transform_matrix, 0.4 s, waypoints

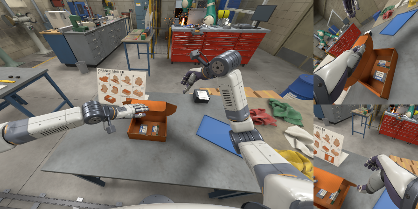R 586 -169 1136, 5 42 -91, 99 -14 -1, 66, tips 15 6 124, 21 87 125, 4 88 125, -13 87 122, -27 89 109. L 485 105 985, 14 -19 -97, -58 78 -24, 28, tips 55 -104 75, 27 -144 97, 4 -150 106, -18 -142 100, -39 -120 89. Base. Head -2 45. Camera 131 -4 1459, 71 -3 -70, -4 -100 0
right matrix: 0.132 0.990 0.050 0.586 0.897 -0.141 0.419 -0.169 0.421 -0.010 -0.907 1.136; gripper: 0.066; thumb: 0.015 0.006 0.124; index: 0.021 0.087 0.125; middle: 0.004 0.088 0.125; ring: -0.013 0.087 0.122; little: -0.027 0.089 0.109
left matrix: -0.802 -0.579 0.143 0.485 -0.597 0.780 -0.189 0.105 -0.002 -0.238 -0.971 0.985; gripper: 0.028; thumb: 0.055 -0.104 0.075; index: 0.027 -0.144 0.097; middle: 0.004 -0.150 0.106; ring: -0.018 -0.142 0.100; little: -0.039 -0.120 0.089
base: 0.000 0.000 0.000
head: -0.043 0.782

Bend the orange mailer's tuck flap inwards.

right matrix: 0.132 0.990 0.050 0.586 0.898 -0.141 0.418 -0.169 0.421 -0.010 -0.907 1.136; ring: -0.013 0.088 0.122; little: -0.027 0.090 0.108
left matrix: -0.824 -0.548 0.144 0.490 -0.567 0.787 -0.244 0.138 0.020 -0.283 -0.959 1.041; gripper: 0.029; thumb: 0.056 -0.104 0.074; index: 0.027 -0.143 0.097; middle: 0.004 -0.153 0.103; ring: -0.018 -0.145 0.098; little: -0.039 -0.123 0.085
